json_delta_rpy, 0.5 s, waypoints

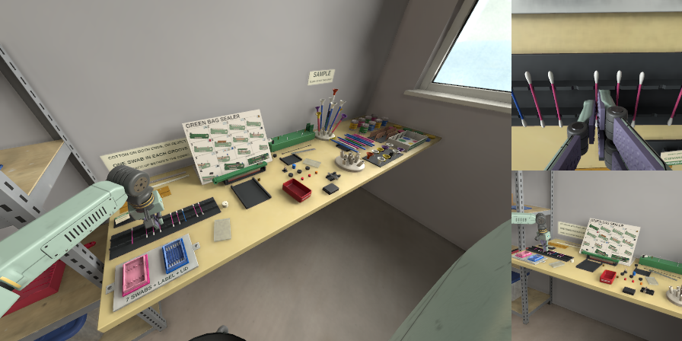R 754 65 31, 24 0 -97, 1 100 0, 1. Base. Camera 231 -44 557, 69 -41 -59, -51 -86 0

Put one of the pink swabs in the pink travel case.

{"arm": {"position": {"x": -38.2, "y": 16.5, "z": 23.9}, "grip": 0.00}, "base": {"forward": 0.0, "left": -0.1, "turn_left": 0.0}}
